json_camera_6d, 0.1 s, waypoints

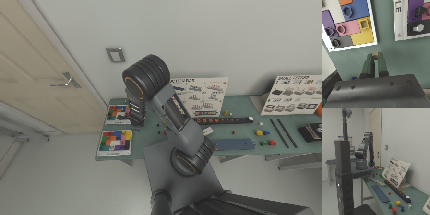R -174 135 766, -26 53 81, -4 -84 54, 12. Base. Camera 785, 0 -54 -84
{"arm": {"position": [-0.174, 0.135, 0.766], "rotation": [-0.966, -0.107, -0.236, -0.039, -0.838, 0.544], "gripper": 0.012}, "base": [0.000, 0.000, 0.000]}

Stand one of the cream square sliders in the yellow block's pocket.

{"arm": {"position": [-0.238, 0.157, 0.766], "rotation": [-0.964, -0.114, -0.241, -0.039, -0.834, 0.551], "gripper": 0.000}, "base": [0.000, 0.000, 0.000]}
